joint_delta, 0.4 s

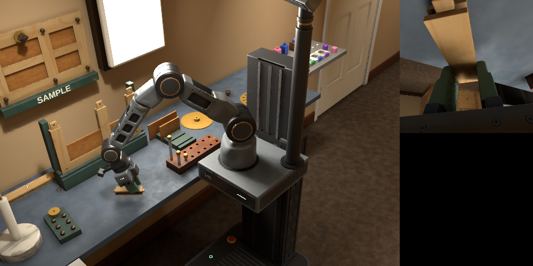R joints 35 43 101 2 56 9, 399 -227 886, -25 21 -95, -71 -70 3, 29. Torso joints 542. Base. Camera 1063 882 1964, -56 -61 -56, -71 70 -5

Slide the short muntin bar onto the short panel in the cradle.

R514396566310504567471
